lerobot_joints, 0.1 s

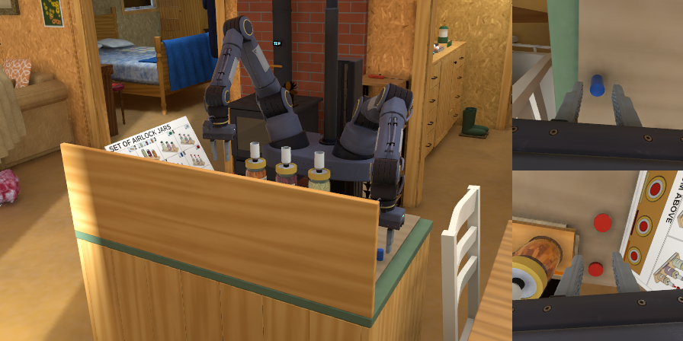R joints -13 25 -13 107 -19 51 -1, 437 -216 160, 0 1 -100, 26 -97 -1, 36. L joints 24 60 3 47 -23 67 -14, 608 441 50, 0 -1 -100, 0 -100 1, 36. Torso joints 590. Base. Camera 1903 857 783, -79 -50 -35, -52 85 -3
{"right_j1.pos": -13.2, "right_j2.pos": 24.7, "right_j3.pos": -12.8, "right_j4.pos": 106.7, "right_j5.pos": -18.5, "right_j6.pos": 50.9, "right_j7.pos": -1.4, "right_grip.pos": 32, "left_j1.pos": 24.0, "left_j2.pos": 60.0, "left_j3.pos": 3.5, "left_j4.pos": 47.1, "left_j5.pos": -23.1, "left_j6.pos": 66.7, "left_j7.pos": -14.4, "left_grip.pos": 33, "t1.pos": 589.5, "forward.pos": 0.0, "left.pos": 0.0, "turn_left.pos": 0.0}

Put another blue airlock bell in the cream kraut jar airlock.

{"right_j1.pos": -13.2, "right_j2.pos": 24.7, "right_j3.pos": -12.8, "right_j4.pos": 106.8, "right_j5.pos": -18.5, "right_j6.pos": 50.9, "right_j7.pos": -1.4, "right_grip.pos": 32, "left_j1.pos": 24.1, "left_j2.pos": 60.5, "left_j3.pos": 3.4, "left_j4.pos": 47.2, "left_j5.pos": -23.2, "left_j6.pos": 66.1, "left_j7.pos": -14.4, "left_grip.pos": 33, "t1.pos": 589.5, "forward.pos": 0.0, "left.pos": 0.0, "turn_left.pos": 0.0}
